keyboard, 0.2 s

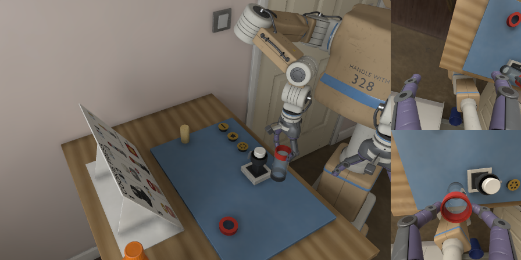R 282 771 773, 0 100 -1, -36 1 93, 48, tips 0 -32 146, 0 32 147. L 418 650 527, 0 100 0, -76 0 65, 126, tips 0 75 146, 0 -74 147. Base. Camera 978, -1 65 76, 100 2 0

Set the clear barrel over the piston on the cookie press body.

R> a11 r44 w13 q7 x15
